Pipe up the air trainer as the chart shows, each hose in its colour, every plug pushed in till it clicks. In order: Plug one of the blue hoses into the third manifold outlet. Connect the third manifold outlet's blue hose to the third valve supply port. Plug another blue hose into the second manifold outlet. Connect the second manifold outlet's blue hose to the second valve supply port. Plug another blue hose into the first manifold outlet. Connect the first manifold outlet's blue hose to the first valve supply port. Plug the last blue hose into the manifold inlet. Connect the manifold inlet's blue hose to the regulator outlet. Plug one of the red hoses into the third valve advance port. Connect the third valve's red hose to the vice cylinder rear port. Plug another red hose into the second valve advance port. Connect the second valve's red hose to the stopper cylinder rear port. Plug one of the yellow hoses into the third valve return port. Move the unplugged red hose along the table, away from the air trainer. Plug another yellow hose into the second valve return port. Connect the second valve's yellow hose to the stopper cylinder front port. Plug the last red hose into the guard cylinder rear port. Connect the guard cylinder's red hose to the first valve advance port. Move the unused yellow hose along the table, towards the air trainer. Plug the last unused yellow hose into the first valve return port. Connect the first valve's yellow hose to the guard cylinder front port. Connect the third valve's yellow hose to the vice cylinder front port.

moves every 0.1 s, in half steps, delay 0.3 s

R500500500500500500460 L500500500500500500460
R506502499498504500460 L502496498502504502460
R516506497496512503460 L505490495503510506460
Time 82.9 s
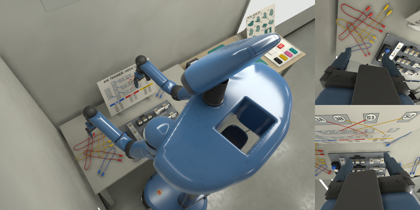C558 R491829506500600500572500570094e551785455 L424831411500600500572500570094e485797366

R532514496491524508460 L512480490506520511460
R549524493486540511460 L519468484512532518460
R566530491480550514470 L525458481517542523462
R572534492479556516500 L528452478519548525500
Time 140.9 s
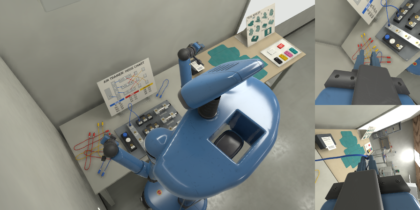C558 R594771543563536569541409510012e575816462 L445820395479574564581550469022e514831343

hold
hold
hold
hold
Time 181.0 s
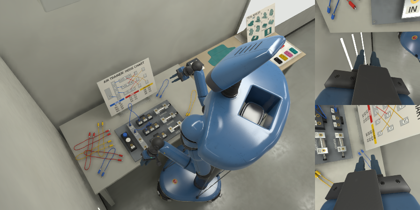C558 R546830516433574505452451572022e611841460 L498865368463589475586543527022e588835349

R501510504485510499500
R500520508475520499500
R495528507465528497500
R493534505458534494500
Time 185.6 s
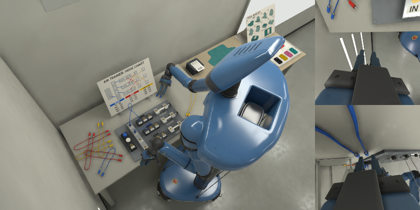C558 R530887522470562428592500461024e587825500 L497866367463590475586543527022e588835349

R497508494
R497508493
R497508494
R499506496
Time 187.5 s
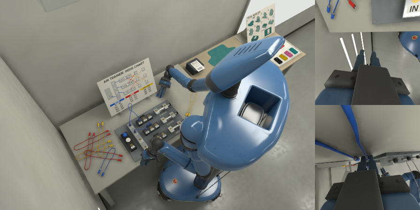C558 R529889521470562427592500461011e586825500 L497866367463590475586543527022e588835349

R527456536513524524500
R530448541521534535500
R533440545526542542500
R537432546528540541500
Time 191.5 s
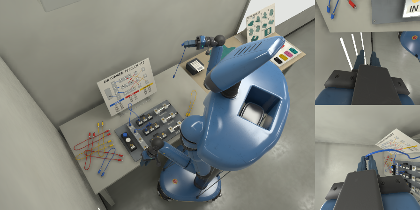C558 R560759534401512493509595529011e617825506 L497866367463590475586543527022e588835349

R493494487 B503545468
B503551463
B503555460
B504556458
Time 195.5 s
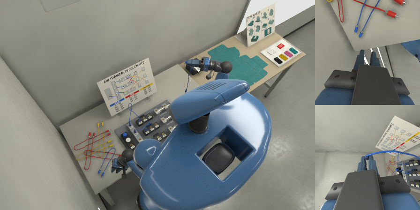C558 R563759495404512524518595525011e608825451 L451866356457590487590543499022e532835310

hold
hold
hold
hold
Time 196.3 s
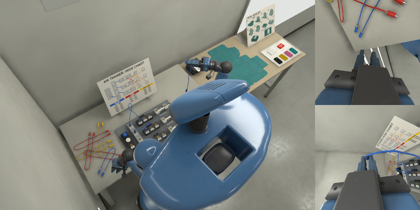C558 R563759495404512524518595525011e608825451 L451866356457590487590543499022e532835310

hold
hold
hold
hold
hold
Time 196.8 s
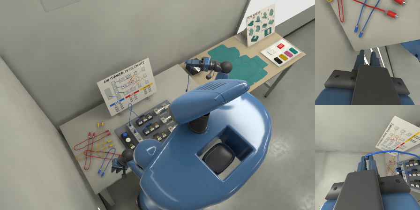C558 R563759495404512524518595525011e608825451 L451866356457590487590543499022e532835310

hold
R497500496 L502502498
R492498491 L505504495498502500500
R484498483 L510508490496506503500
R479498476 L513512485494508503500
R472498469 L517516481494510503500
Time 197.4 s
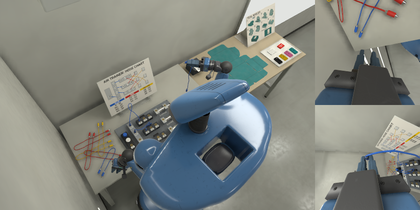C558 R563759495404512524518595525011e608826451 L452866356457589487590543498022e532834310

R466498462500498500500 L518518478495510505500
R456496449500486502500 L520516478493512505500
R447494437499472504500 L518514478493512505500
R438494422500450508500 L517512481494510503500
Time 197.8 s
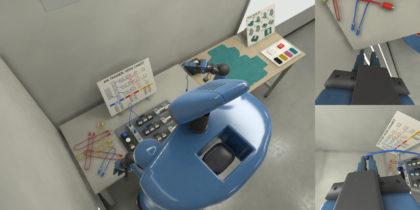C558 R557759489404512524518595525011e606827450 L455869353454588487589545491022e536832305

R430494410502432510500 L515510483494510503500
R424494401506424511500 L510508488496508503500
R420492391512424512500 L505504493498504500500
R417492386514430511500 L501502496
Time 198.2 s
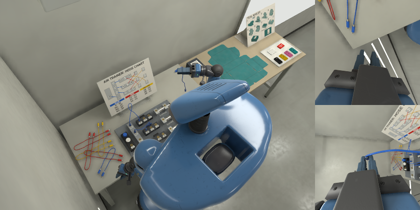C558 R545758473400508496506596529011e600828449 L459872348450586487586547481022e541827297

R415494386514436511500
R415494384510438512500
R415494384506440511500
R413492384502442508500
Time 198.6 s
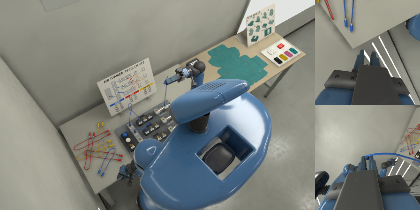C558 R527756450417503445481592534011e584828450 L460873347449585487585548478022e542824294

R413492384499444506500
R411494387497446505500
R411494389494452501500
R407494389498464500500
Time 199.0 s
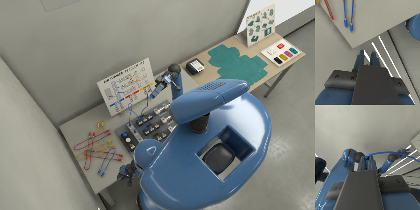C558 R507755424450500414461589523011e562826446 L460873346449585486585548478022e542824294

R406496392503476504500
R404500392505488505500
R403504396503498506500
R406512402496506503500
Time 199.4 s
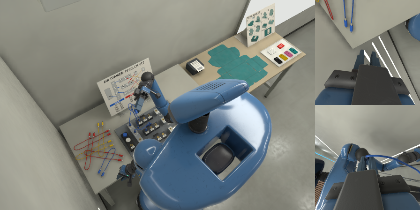C558 R487754400481497402454589506011e542821435 L460873346449585486585547478022e542824294

R409522408488510500500
R415536417491514498500
R423546425500516498500
R433550436508516498500
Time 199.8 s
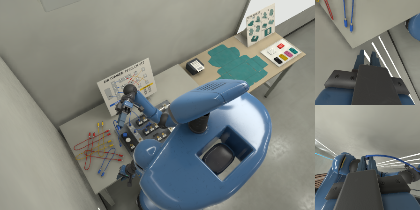C558 R467756377483496402452587504011e530816422 L460873346449585487585547478022e542824294

R443554446512514498500
R452554454513510495500
R460554463511506494500
R468554473509504494500
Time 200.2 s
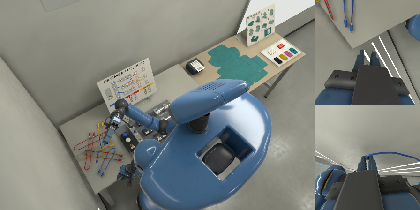C558 R451766361474497404454588510011e529817412 L460873346449585487585547478022e542824294

R478552482507502495500
R490546488505502495500
R495538495504502497500
R498526500502500498500
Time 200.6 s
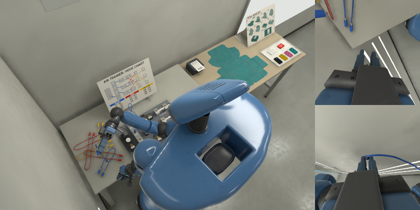C558 R443778353470505405458589518011e528817407 L460873346449585487585547478022e542824294

R500516500502500498500
R500508500
hold
hold
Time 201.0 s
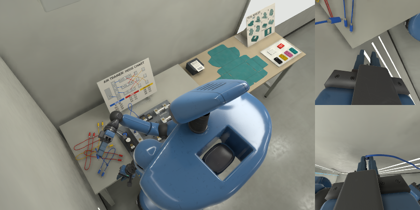C558 R442785352470508405460590520011e530818406 L460873346449585487585547478022e543824294

hold
hold
hold
hold
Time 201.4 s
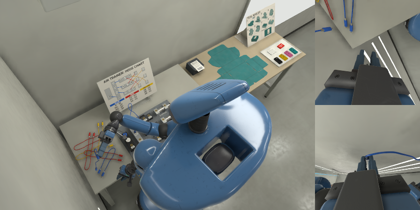C558 R442786352470508405461590520011e530819406 L460873346449585487585547478022e543824294

R500498502 L502500502
hold
hold
hold
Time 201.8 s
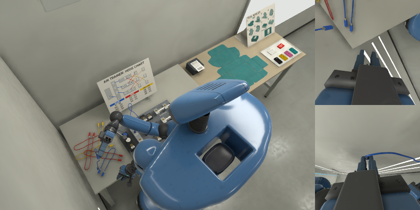C558 R442786352470508405461590520011e530819406 L460873346449585487585548478022e543824294

L500498500
hold
hold
hold
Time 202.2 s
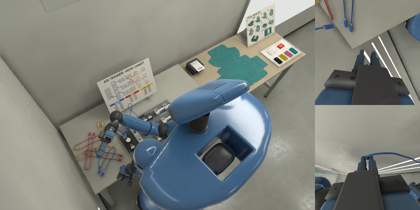C558 R442786352470508405461590520011e530819406 L460873347449585487585547478022e542824294

hold
hold
hold
hold
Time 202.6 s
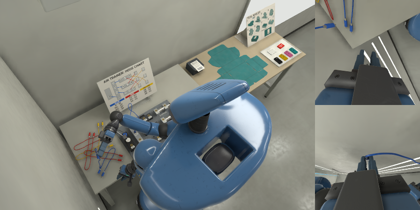C558 R442786352470508405461590520011e530819406 L460873347449585487585547478022e542824294

hold
hold
hold
hold
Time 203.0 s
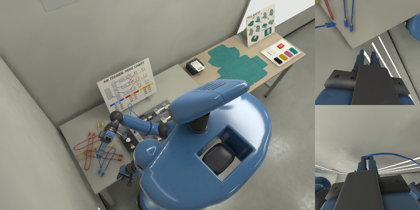C558 R442786352470508405461590520011e530819406 L460873347449585487585547478022e542824294

hold
hold
hold
hold
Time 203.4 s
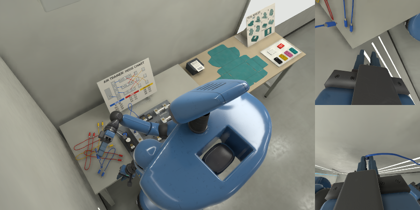C558 R442786352470508405461590520011e530819406 L460873347449585487585547478022e542824294

hold
hold
hold
hold
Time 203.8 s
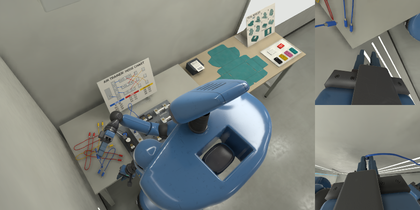C558 R442786352470508405461590520011e530819406 L460873347449585487585547478022e542824294

hold
hold
hold
hold
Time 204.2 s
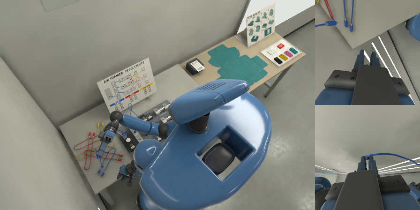C558 R442786352470508405461590520011e530819406 L460873347449585487585547478022e542824294

hold
hold
hold
hold
hold
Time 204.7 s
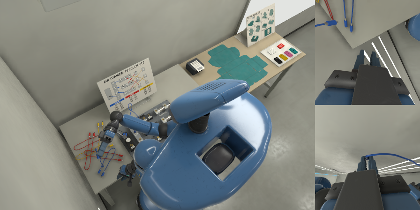C558 R442786352470508405461590520011e530819406 L460873347449585487585547478022e542824294

hold
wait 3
R504502499
R508506500
R512512500
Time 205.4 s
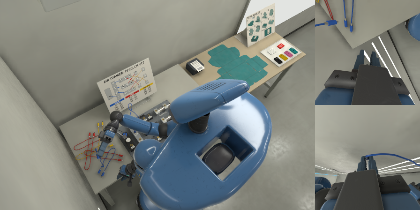C558 R442786352470508405461590520011e530819406 L460873347449585487585547478022e542824294

R516518501
R521528502
R523536504
R525548505502500498500
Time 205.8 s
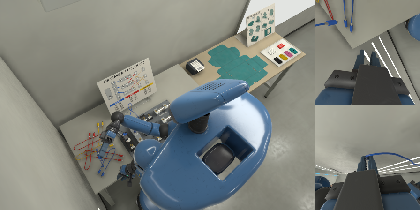C558 R444788352470508405461590520011e531820406 L460873347449585487585547478022e542824294

R526556507502502498500
R525560514502504498500
R527564521502508498500
R526564532500514500500
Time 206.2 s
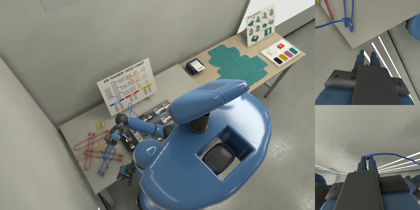C558 R449797353469509405462590521011e538825406 L460873347449585487585547478022e542824294

R529562543500520502500
R533558555503526506500
R537554564510528508500
R543550575521526512500
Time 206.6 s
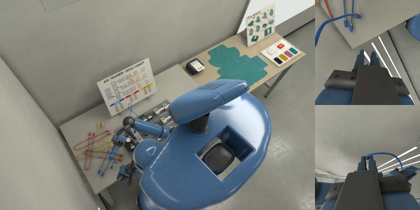C558 R454811359461510408464590525011e550832407 L460873347449585487585547478022e542824294

R548546582531524512500
R551542586540520509500 L500500500
R552542590550518505500
R550546590555518500500
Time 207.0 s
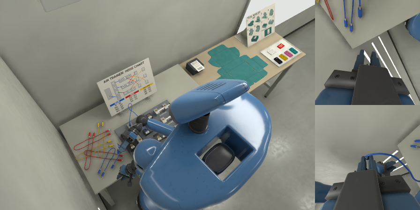C558 R464823375443516420464583542011e569839407 L460873347449585487585547478022e542824294

R550550588558520495500
R548556582557520491500
R543562577557518489500
R538570568558514485500
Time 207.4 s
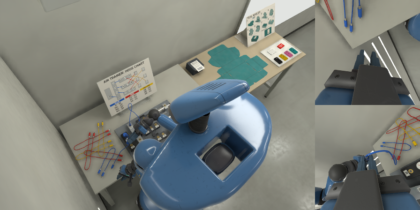C558 R475833394432541440471560574011e583841406 L460873347449585487585547478022e542824294

R534576559559512478500
R527580548553508478500
R522578539545504481500
R515574526526502489500
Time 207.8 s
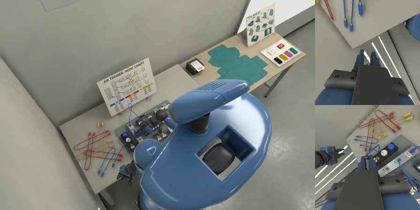C558 R485847410431567472485525596011e593841403 L460873347449585487585548478022e542824294

R511566516509502496500
R508558511
R505546507
R503534504
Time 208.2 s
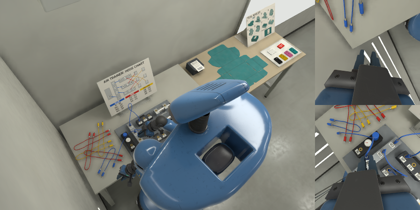C558 R489864418439579494490500599011e598841402 L460873347449585487585547478022e542824294

R502524502
R500516502
R500508502
R500502500
